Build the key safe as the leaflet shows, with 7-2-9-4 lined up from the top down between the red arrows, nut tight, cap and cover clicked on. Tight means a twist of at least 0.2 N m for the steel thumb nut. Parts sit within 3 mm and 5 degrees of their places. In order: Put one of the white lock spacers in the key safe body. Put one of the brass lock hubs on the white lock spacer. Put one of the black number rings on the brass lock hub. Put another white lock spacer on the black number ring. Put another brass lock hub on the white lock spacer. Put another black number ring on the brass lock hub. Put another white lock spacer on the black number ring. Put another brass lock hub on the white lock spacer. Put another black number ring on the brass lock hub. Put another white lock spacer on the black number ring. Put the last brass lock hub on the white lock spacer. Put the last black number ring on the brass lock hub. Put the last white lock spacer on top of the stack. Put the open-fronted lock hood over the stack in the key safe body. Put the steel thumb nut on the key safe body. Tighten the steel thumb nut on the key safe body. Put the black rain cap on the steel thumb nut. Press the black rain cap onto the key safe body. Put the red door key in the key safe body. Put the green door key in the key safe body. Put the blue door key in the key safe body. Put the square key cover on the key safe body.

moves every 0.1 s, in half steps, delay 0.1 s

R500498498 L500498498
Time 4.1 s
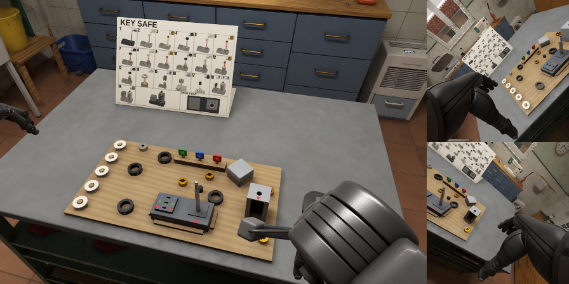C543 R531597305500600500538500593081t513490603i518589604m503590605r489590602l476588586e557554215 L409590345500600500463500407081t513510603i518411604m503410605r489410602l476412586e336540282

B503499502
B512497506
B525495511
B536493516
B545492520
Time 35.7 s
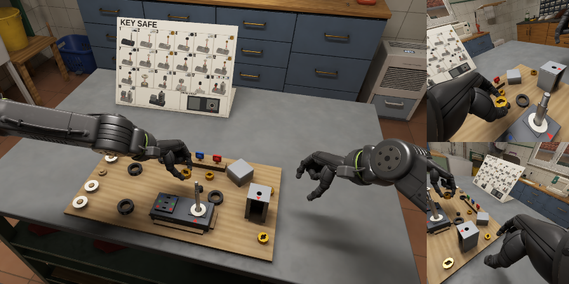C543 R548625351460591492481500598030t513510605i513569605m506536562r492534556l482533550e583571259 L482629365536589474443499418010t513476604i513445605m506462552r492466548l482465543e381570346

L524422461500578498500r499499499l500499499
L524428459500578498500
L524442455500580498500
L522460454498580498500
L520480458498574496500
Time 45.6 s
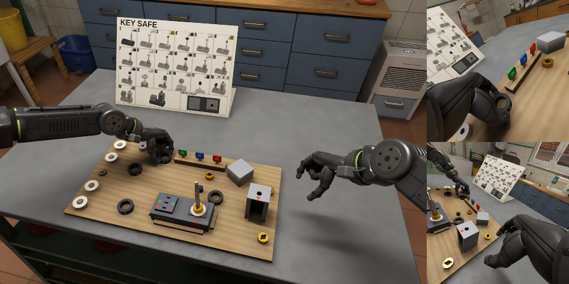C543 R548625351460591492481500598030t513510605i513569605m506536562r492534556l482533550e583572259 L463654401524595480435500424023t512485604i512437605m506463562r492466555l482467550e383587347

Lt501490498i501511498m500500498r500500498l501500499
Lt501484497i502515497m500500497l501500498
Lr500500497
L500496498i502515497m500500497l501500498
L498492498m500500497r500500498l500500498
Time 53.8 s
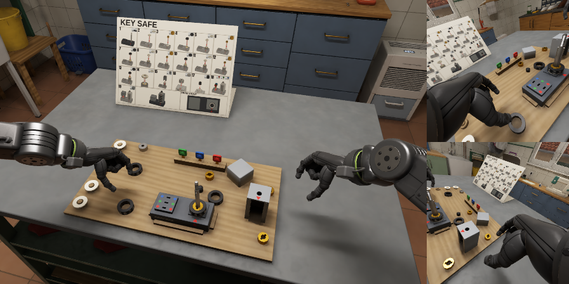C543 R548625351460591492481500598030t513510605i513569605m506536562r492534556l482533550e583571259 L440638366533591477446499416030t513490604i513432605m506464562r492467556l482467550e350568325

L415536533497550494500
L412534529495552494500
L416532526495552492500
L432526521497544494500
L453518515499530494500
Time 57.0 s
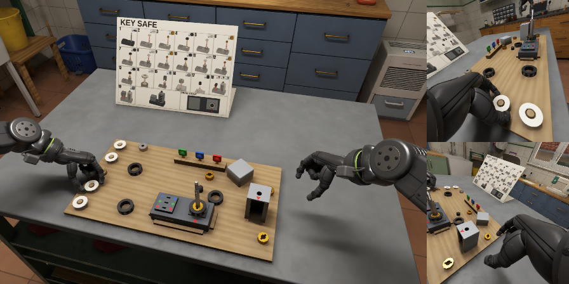C543 R548625351460591492481500598030t513510605i513569605m506536562r492534556l482533550e583572259 L417654374524589461414500448020t513483605i513438606m506464562r492467556l482467550e349584325

Lt500499499i500504499m499500500r499500500l500499500
Lt500494499i500509499m500500499r500499499l500500499
L500496498t501490498i502512498m500500498r500500498l500500498
L500492498t501488498
L500486498t501487497i502512497m500500497r500500498
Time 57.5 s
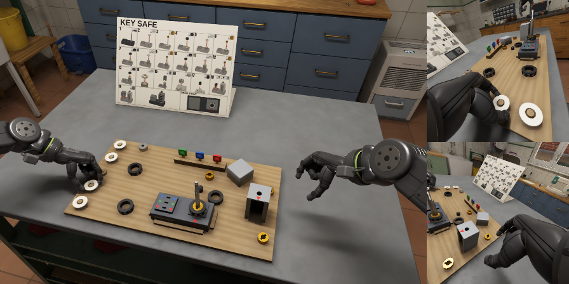C543 R548625351460591492481500598030t513510605i513569605m506536562r492534556l482533550e583572259 L417653374524589461414500448019t513483604i513440605m505464559r492466553l482467548e349584325

L500480498m500500497r500500498l501499498
L504476496t501487498r500500498e498486498
L511474493500496500500m500500497r500500498l501499498e500484502
L533464487500490500500
L558452478500482500500m500500498r500500498l500500498
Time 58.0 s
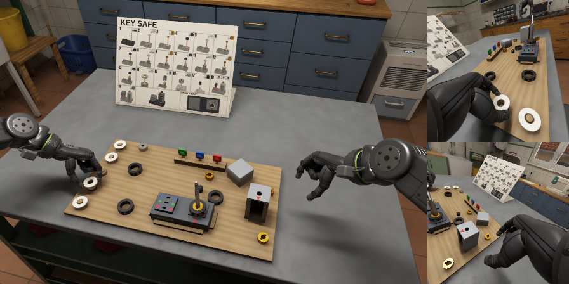C543 R548625351460591492481500598030t513510605i513569605m506536562r492534556l482533550e583571259 L419648374524589462416500446018t513483604i514440605m505464555r492466551l483466545e348581324

L589442467500472500500
L612436459500464500500m500499498r500500498
L626434453500460498500e522454522
L634434451500458498500e538456534
L636434450500456496500m500499499r499499499l500499499e553464545
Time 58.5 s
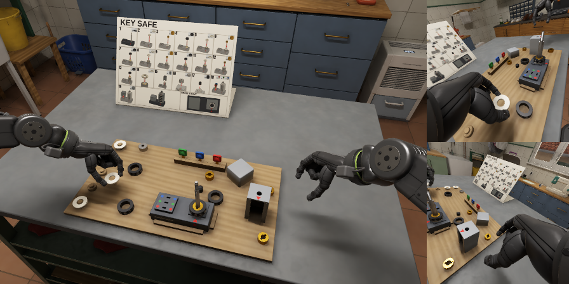C543 R548625351460591492481500598030t513510605i513569605m506536562r492534556l482533550e583571259 L439637367531590468429499430019t513483605i514440605m505463553r492466549l482466544e349575326

L636434450500456498500e566470554
L636432452500456496500
L634434453502456496500
L632438453502456496500r500499499
L626444455502458498500e637478563
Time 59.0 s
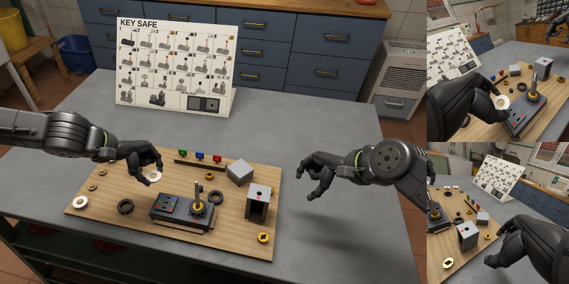C543 R548625351460591492481500598030t513510605i513569605m506536562r492534556l482533550e583572259 L471623357540589480456499410019t513483605i514440605m505462552r491465548l482465543e368568340

L611460461500462498500e632478551
L589476467500470498500e614480535
L556492476500480498500
L531500487
L509502493502496498500
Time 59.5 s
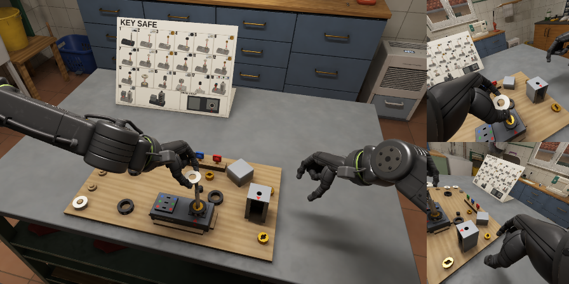C543 R548625351460591492481500598030t513510605i513569605m506536562r492534556l482533550e583572259 L489618351544589488475499403019t513483605i514440605m505462552r491465547l482465543e390564347

hold
hold
L498500498
hold
Lt502487497i500511497r500499500
hold
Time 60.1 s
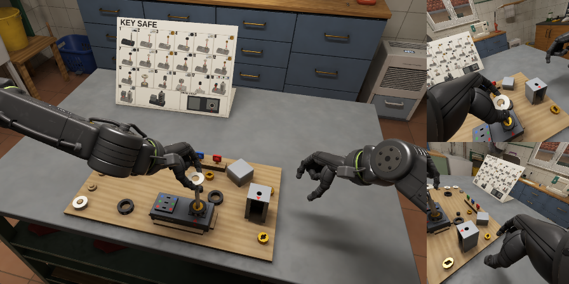C543 R548625351460591492481500598030t513510605i513569605m506536562r492534556l482533550e583572259 L489618351544589489475500403019t513483605i513440605m505462552r492465547l482465543e391565347

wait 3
L496500498
hold
hold
L498504498t500488498i502513498
L498510498
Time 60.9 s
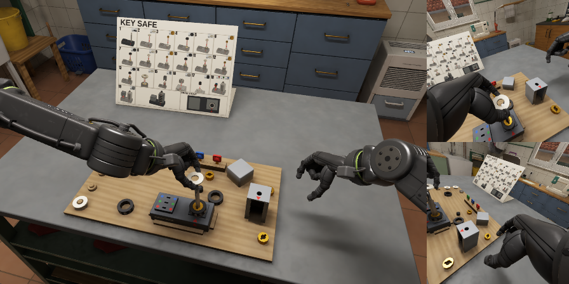C543 R548625351460591492481500598030t513510605i513569605m506536562r492534556l482533550e583572259 L489619351544589489475500403019t514482604i512440605m505462552r492464547l482465543e390565347

L500524498
L498536498
L498542498
L498538498
L498532498t499487497i502512497
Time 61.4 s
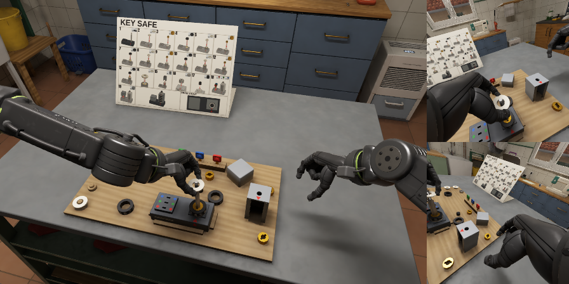C543 R548625351460591492481500598030t513510605i513569605m506536562r492534556l482533550e583572259 L489625351544589489475500403019t514483605i512440606m505462552r492464547l482465543e391570348

L498528498
L498534498e506518503
L498544498500498500500
L498556498
L498564498
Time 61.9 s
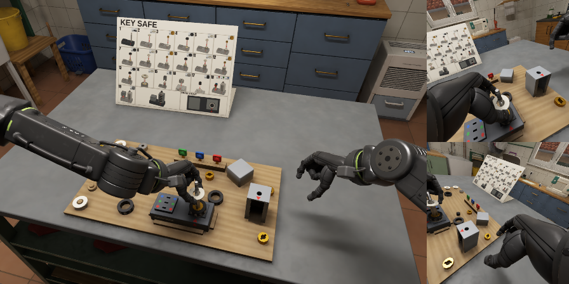C543 R548625351460591492481500598030t513510605i513569605m506536562r492534556l482533550e583571259 L489634351544589489476500403019t512482604i513440605m505462552r492464547l482465543e393575349

L498554498
L496538498
hold
hold
L498502498t502488497
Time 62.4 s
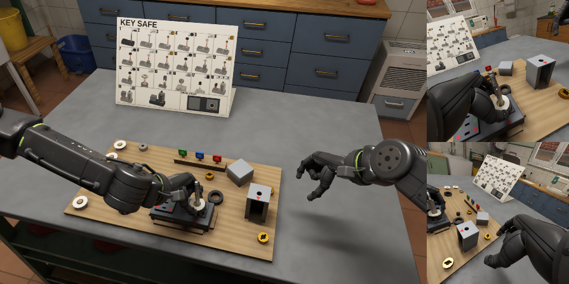C543 R548625351460591492481500598030t513510605i513569605m506536562r492534556l482533550e583571259 L489641351544589489476500403019t512482604i513440605m505462552r492464547l482465543e393581349

hold
L498500498
hold
R494504503t500505500i500495500 Lt500494499i500506499
R489514511502496498500 Lt499500500i500500501
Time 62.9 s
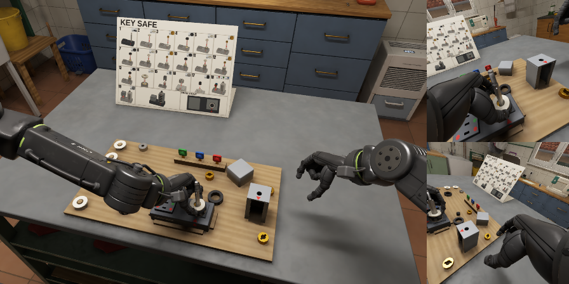C543 R548625351460591492481500598030t513510605i513569605m506536562r492534556l482533550e583571259 L489642351544589489476500403019t513483604i513440605m505462552r492464547l482465543e393581349

R479534528502492498500 L498498498t500501500i500499500
R465558548502486498500t500503499i500497499 Lt500502500i501499500
R454576565502484496500t501515497i501485497m500500498r500500498l500500498 L498492498t500502500i500498499
R449586571502482496500t500503500i500497500m499500500r500500499l500500499 L498482498t500503500i500498500e500482502
R452582567502482496500t501512498i501489498m500500499r500500498l500500498 L496460498t500505500i500495500m500501504r500500501l500501503e500466498
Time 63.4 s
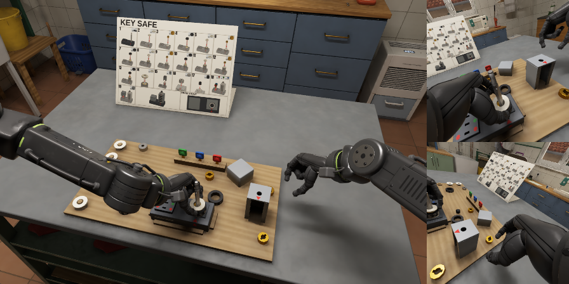C543 R543635359462592489473500596013t513521604i513557604m506536561r492534555l482533550e581573270 L489641351544589489476500403023t512485604i513437606m505462552r492464547l482465543e393581349

R457570556502484496500t499494501i499507501m500500501r500500501l500500501e462538584 L496434498500502500500t500503500m500502506r500502505e492448499
R468552539502488498500e470530563 L484418504500504500500m500501507r500501504l500502505
R478528526e478516542 L463416514500510500500m500500505
R487518511 L431436529498516498500m500500504r500500502l500500502
R492506505502500498500 L396460544498526496500l500500501
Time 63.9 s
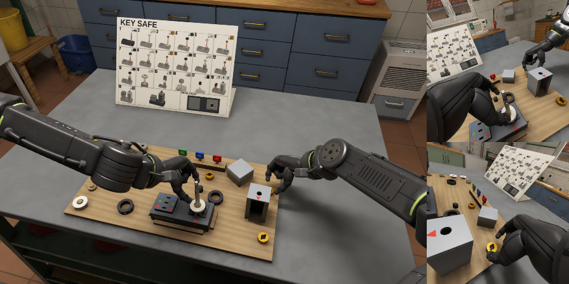C543 R536648370464592486464500593019t512517604i513562605m505536562r492534556l482533550e574580286 L484627353544589487472500404028t512488604i513433606m505463560r492465552l482467548e385570347

L369482555498532496500m500500502r500500502l500500501e353484434
L353496563498536496500e358484422
L350500565498536496500r500500502l501500501e377482418
L350498567497536494500l501500501
L352498569499536494500
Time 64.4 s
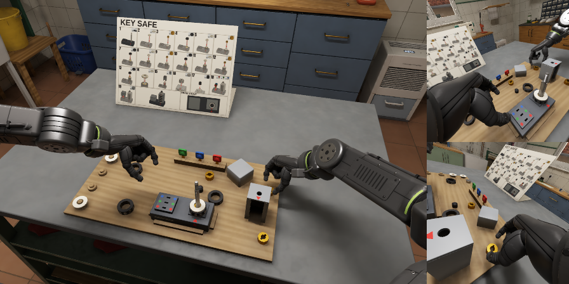C543 R535648370465593486464500593020t512517604i513562605m505536562r492534556l482533550e574580287 L455625365541588474449499414028t512488604i513433606m505463562r492466554l482467549e356567331

L352498569499536494500r500501501
L354500565497538494500
L355500560497538494500
L367498555497536494500
L384498548498532496500e505512506
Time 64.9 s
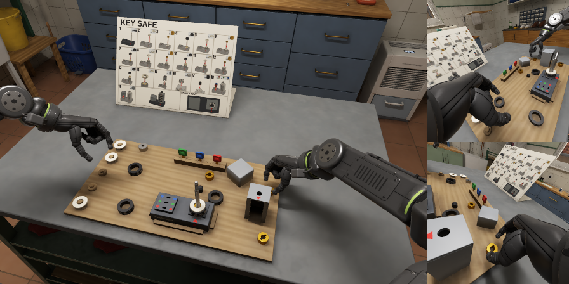C543 R535648370465593487464500593020t512517604i513562605m505536562r492534556l482533550e574580287 L424625380537585463429500429028t512488604i513433606m505463562r492466555l482467550e346576322

L411500537498524498500
L442500524500518500500
L469500511
hold
hold
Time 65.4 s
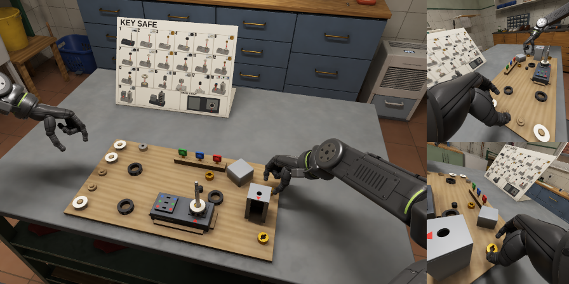C543 R535648370465593487464500593020t512517604i513562605m505536562r492534556l482533550e574580287 L411625385533585459421501438028t512488604i513433606m505463562r492466555l482467550e347577323

hold
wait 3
L504498498
hold
hold
hold
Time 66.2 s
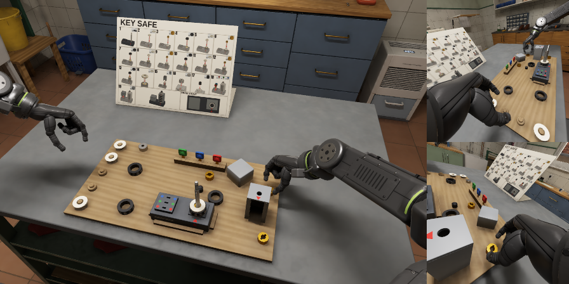C543 R535648370465593487464500593020t512517604i513562605m505536562r492534556l482533550e574580287 L411625385533585459421500438028t512488604i513433606m505463562r492466555l482467550e347577323

hold
R500504498
R500510498
R500518498
R500524498
R500524498
R500518498
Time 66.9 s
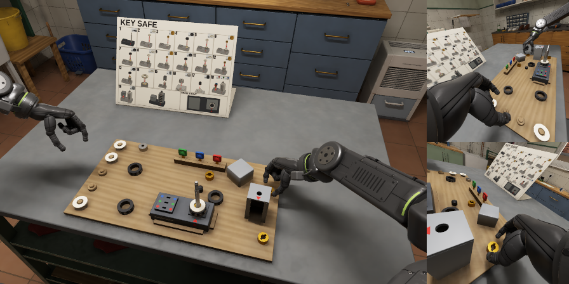C543 R535651370465593486464500593020t512517604i513562605m505536562r492534556l482533550e574582287 L411625385533585459421500438028t512488604i513433606m505463562r492466555l482467550e347577323

R502512496
hold
hold
hold
R500498498
hold
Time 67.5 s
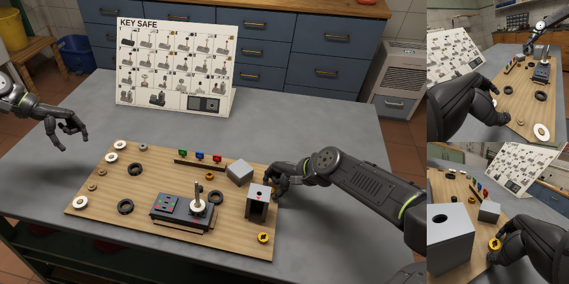C543 R535653370465593487464500593020t512517604i513562605m505536562r492534556l482533550e573584288 L411625385533585459421500438028t512488604i513433606m505463562r492466555l482467550e347577323

hold
Rt500506500i500496500
Rt500511500i500490500
Rt500506500i500490500
Rt500505500i500496500
Rt501503499
Rt501510497i501493498m500500498r500500498l501500498
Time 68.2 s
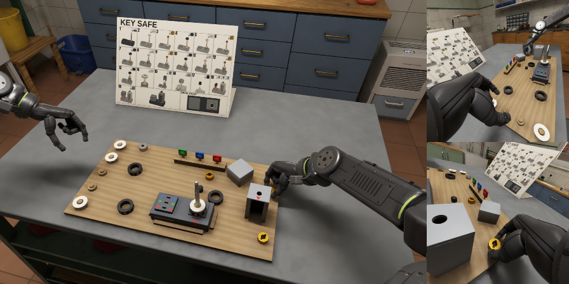C543 R535653370465593487464500593011t512523605i512557605m505536562r492534556l482533550e573583288 L411625385533585459421500438028t512488604i513433606m505463562r492466555l482467550e347577323

Rt502515495i502487496m500500497
Ri502486496r500500497
R500496498t501514496i502485495m500500497l501500498
R500492498m500500497r500500498
R496476496r500500498l500500498
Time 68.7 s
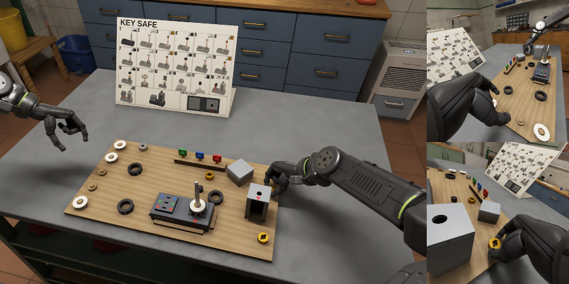C543 R535653370465593486464500593009t513525604i512556605m506536558r492534552l483533547e573583288 L411625385533585459421500438028t512488604i513433606m505463562r492466555l482467550e347577323

R491452493500502500500m500500497r500500498l500500498
R479422488500508500500
R462396482500514500500m500500497r500500498l500500498e508420479
R441384472500522500500e506408475
R418388460500532500500e501410474
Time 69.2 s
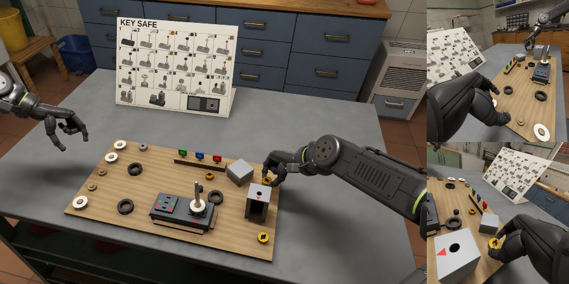C543 R531640368465593489469500595009t513524604i512556605m506536554r492533550l482533545e575576285 L411625385533585459421500438028t512488604i513433606m505463562r492466555l482467550e347577323

R397404450500540502500m500501499r499501498l500501499e498424476
R380420443500546502500e491444491 L500500498
R372430442500548502500e483458510
R370436444500550502500e473464531
R378446450502548502500e463466548
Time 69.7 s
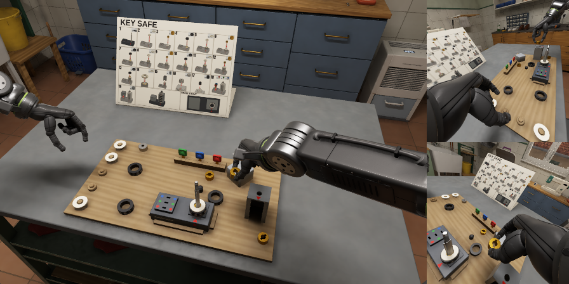C543 R506621357464593500502501600010t513524604i512556605m506537553r491534548l482534544e573559282 L411625385533585459421500438028t512488604i513433606m505463562r492466555l482467550e347577323

R397464456502542502500e457472556
R424482465502532502500e459480552
R453496476500520502500
R477504486
R491504493
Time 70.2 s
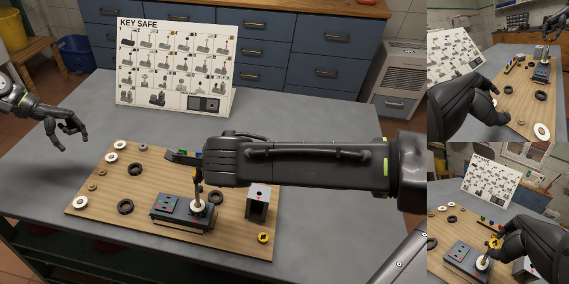C543 R490616351464593509524500597010t513524604i512556605m506537553r491534548l482534544e566555291 L411625385533585459421500438028t512488604i513433606m505463562r492466555l482467550e347577324

hold
hold
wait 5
R504498498
hold
hold
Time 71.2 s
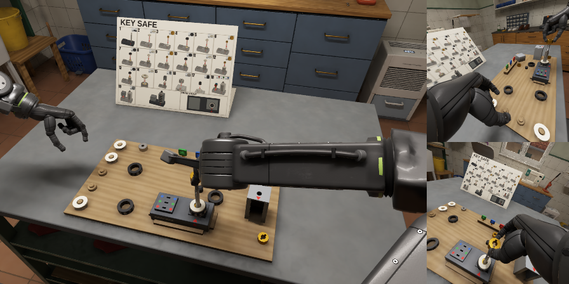C543 R490617351464593509524500597010t513524604i512556605m506537553r491534548l482534544e566555291 L411625385533585459421500438028t512488604i513433606m505463562r492466555l482467550e347577323

hold
R502502496500502502500
R502506496
R502514496
R502520496
R502530496
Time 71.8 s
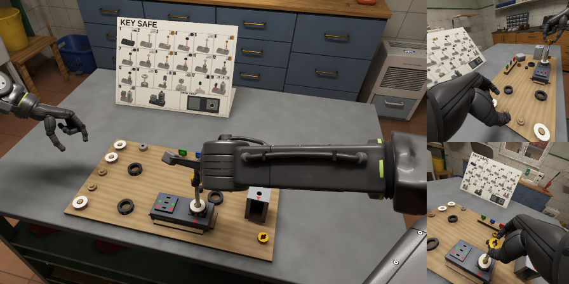C543 R490618351463593509524500597010t513524604i512556605m506537553r491534548l482534544e566556292 L411625385533585459421500438028t512488604i513433606m505463562r492466555l482467550e347577323

R502536496
R502538498500502500500
R502538498
R502544498e497524514
R500552496
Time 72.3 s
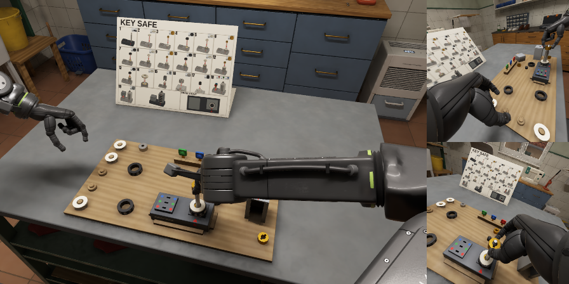C543 R490626351463593509525500597010t513524604i512556605m506537553r491534548l482534544e566562294 L411625385533585459421500438028t512488604i513433606m505463562r492466555l482467550e347577323

R500560496t500515496r500501499l500501499
R502562498
R504552498
R502536498
hold
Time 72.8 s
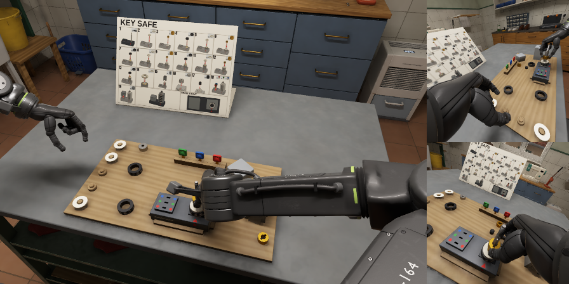C543 R490637351463593509525500597010t512524605i512555605m506537553r491535547l482535543e566568297 L411625385533585459421500438028t512488604i513433606m505463562r492466555l482467550e347577323

R502506496
hold
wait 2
Rt500508498i501493498
Rt501500500i500499500
Rt500499500i500501500
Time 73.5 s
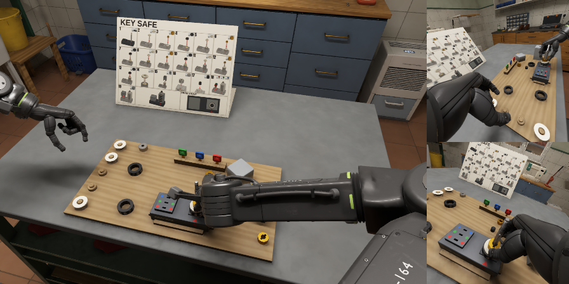C543 R490639350464593509525500597010t512524605i512556605m506537553r491535547l482535543e566570297 L411625385533585459421500438028t512488604i513433606m505463562r492466555l482467550e347577323

Rt500498500i500501500
Rt499498500i500502500
Rt500497500i500502500
Rt500491500i500509500m500499503r500499503l500500502
Rt500488500i500512500m500500505l500499503
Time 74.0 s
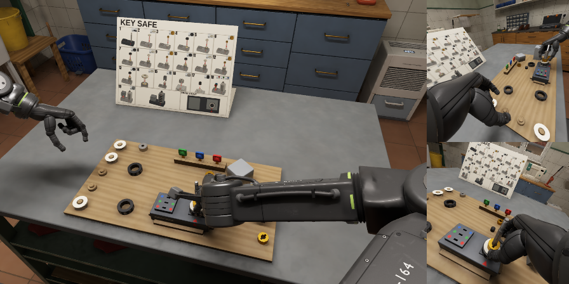C543 R490639350463593509525500597017t512519605i512560605m506537553r492535548l482535543e566570297 L411625385533585459421500438028t512488604i513433606m505463562r492466555l482467550e347577323

Ri500509500m500500506r500499506l500498505
Rm500500505
Rm500500504l500500503
Rt501499500m500500503r500500502l501500501
Rr500500502l501500501
hold
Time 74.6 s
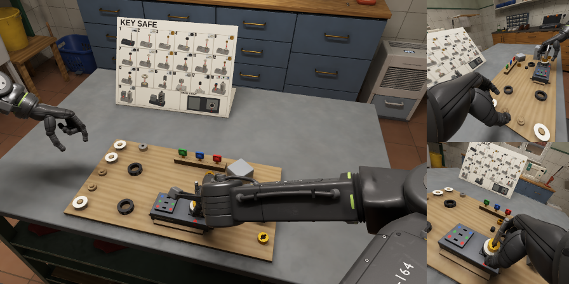C543 R490639350463593509525500597032t513509605i512569605m506537562r492534555l482533549e566570297 L411625385533585459421500438028t512488604i513433606m505463562r492466555l482467550e347577323

Rl500500501
R502498498l500500501
R502492498
R502484498
R502464498e499470494
R502442498500498500500e499454488
R502424502500490500500e504442478
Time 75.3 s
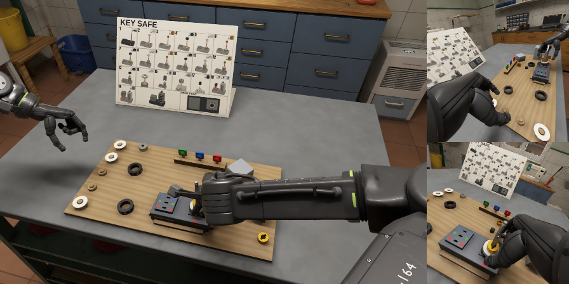C543 R490636350463593509525500597032t513509605i512569605m506537562r492534555l482533550e566566296 L411625385533585459421500438028t512488604i513433606m505463562r492466555l482467550e347577323

R505414506500480500500e507438467
R507422509498464498500
R512438515498448498500
R514460521500436498500
R516482525502430498500e505488487
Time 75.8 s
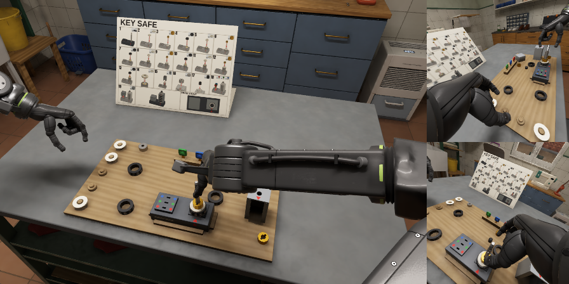C543 R492621352464593500503502600032t513509605i512569605m506537562r492534555l482533550e568555289 L411625385533585459421500438028t512488604i513433606m505463562r492466555l482467550e347577323

R517506526504428498500e506524503 L502498498
R517528526504426498500
R516546525504426500500
R516558523504426500500
R516566521504426500500
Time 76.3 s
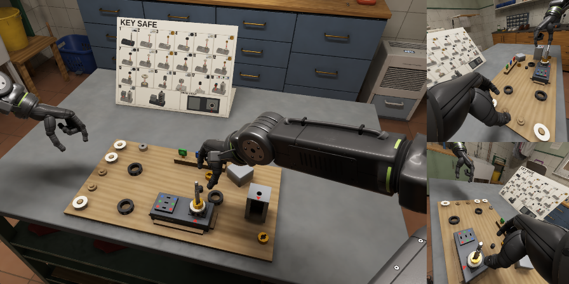C543 R495625358470594483453501588032t513509605i512569605m506537562r492534555l482533550e569566292 L411625385533585459421500438028t512488604i513433606m505463562r492466555l482467550e347577323

R514568521504426500500
R512568521504424500500
R512568521504426500500e449574557
R512566519504428500500e441560556
R512560517504434500500
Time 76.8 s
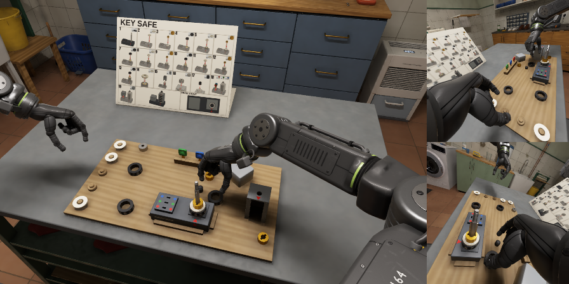C543 R498638362482594472417501556032t513509605i512569605m506537562r492534555l482533550e564581300 L411625385533585459421500438028t512488604i513433606m505463562r492466555l482467550e347577323

R509550513504446500500
R505536508504460500500
R504520504504476498500e468508525
R502508500502488498500
R502502500
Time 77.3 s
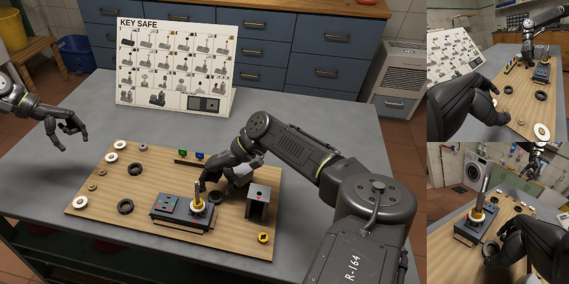C543 R500648365493595469402499522032t513509605i512569605m506537562r492534555l482533550e554589309 L411625385533585459421500438028t512488604i513433606m505463562r492466555l482467550e347577323

hold
hold
hold
R502504498
R502508496
R500518496
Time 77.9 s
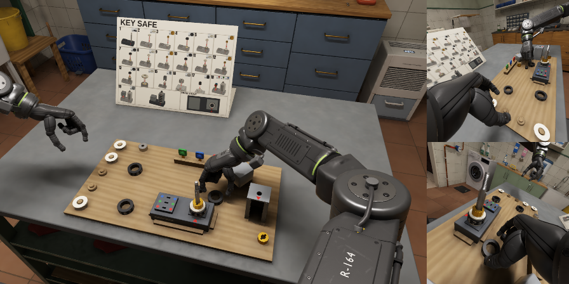C543 R500649365494595470402500520032t513509605i512569605m506537562r492534555l482533550e552589310 L411625385533585459421500438028t512488604i513433606m505463562r492466555l482467550e347577323

R500524496
R500524496
R502518496
R502510498
hold
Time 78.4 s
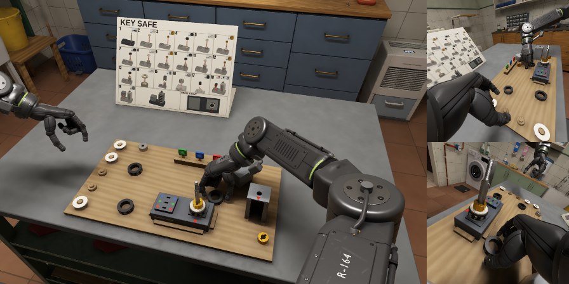C543 R500653365494595469402500520032t513509605i512569605m506537562r492534555l482533550e552592310 L411625385533585459421500438028t512488604i513433606m505463562r492466555l482467550e347577323

hold
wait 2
Rt500505500i500494500
Rt500511500i500489500
Rt500503500i501496500
Rt500509499i501492499m500500499r500500499l500500499
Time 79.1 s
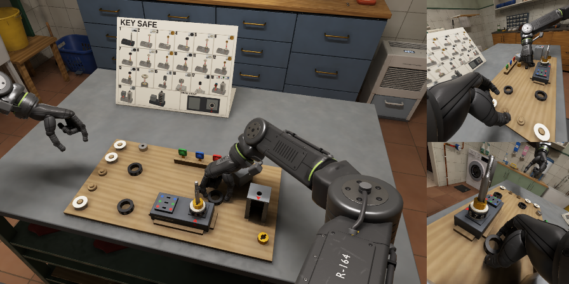C543 R500654365494595470402500520023t513514605i512563605m506537562r492534555l482533550e552592310 L411625385533585459421500438028t512488604i513433606m505463562r492466555l482467550e347577323

Rt501513497i502487497m500500497r500500497l500500498
Rt501515497i501486497l501500498
R502496496t501515497i501484497m500500497l501500498
R502492496m500500497r500500498l501501498
R500476496500502500500i502485497r500500498
